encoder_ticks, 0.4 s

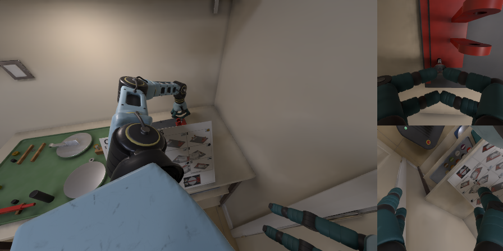R joints 142 46 -105 138 -46 58 144, 264 -25 1157, 1 39 -92, -48 81 34, 112, tips 19 -66 131, 19 66 131, -19 66 131, -19 -66 131. L joints 60 85 -86 63 -80 67 143, 362 647 862, -1 0 -100, -98 22 1, 6, tips 19 11 111, 19 -11 110, -19 -7 108, -19 7 108. Torso joints 736. Base. Head 60 46. Camera 93 72 1437, 35 60 -72, 87 -50 0
3667,2566,851,3613,1525,2713,3690,112,19,-66,131,19,66,131,-19,66,131,-19,-66,131,2735,3017,1075,2768,1133,2809,3678,6,19,11,111,19,-11,110,-19,-7,108,-19,7,108,736,0,0,2048,2730,2568

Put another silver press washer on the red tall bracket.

3666,2566,851,3613,1525,2713,3690,112,19,-66,131,19,66,131,-19,66,131,-19,-66,131,2724,3010,1070,2763,1139,2792,3677,0,19,7,108,19,-5,105,-19,-5,107,-19,5,107,736,0,0,2048,2730,2568
